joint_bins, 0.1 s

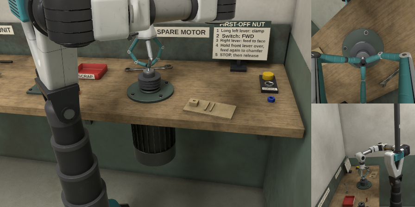R joints 86 8 -94 94 -95 85 -161, 401 128 92, 0 0 -100, 39 92 0, 15, tips 0 -14 166, 12 7 166, -12 7 166. Torso joints 412. Base. Camera -168 -813 598, 46 73 -51, 83 -56 -6

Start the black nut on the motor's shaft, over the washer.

128 128 128 128 127 128 128 0 128 128 128 128 128 128 128 128 128 128 128 128 128
